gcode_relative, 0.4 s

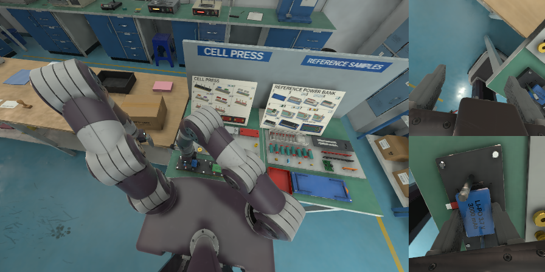R 285 143 866, -7 -5 -100, 100 0 -7, 45. L 282 392 992, 1 1 -100, 42 -91 0, 94. Base. Camera 9 14 1637, 52 9 -85, 16 -99 0

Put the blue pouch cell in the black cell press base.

T1 G91 G1 X-0.9 Y-0.5 Z-8.1 A0.0 B0.0 C0.0 S41.5
